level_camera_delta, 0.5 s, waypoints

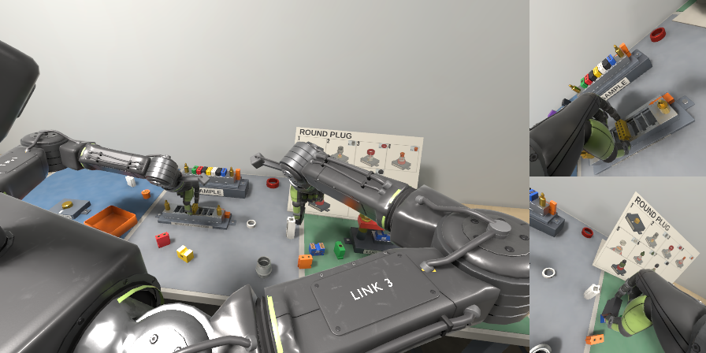R 103 424 525, 0 100 0, 40 0 92, 19, tips 15 23 125, 15 69 125, 6 45 63, -10 43 56, -22 42 51. L -225 523 657, 1 100 2, -12 2 -99, 26, tips 15 -18 124, 15 -73 126, 7 -45 63, -10 -43 56, -22 -42 51. Base. Camera 1463, 1 52 85, 100 -2 0

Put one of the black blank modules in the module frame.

R370495551500484500485t501512498i501489497m500500500r500500500l500500500 L455453544499501500507t500504500i500493500m499501510r500502509l500502506 B500500500
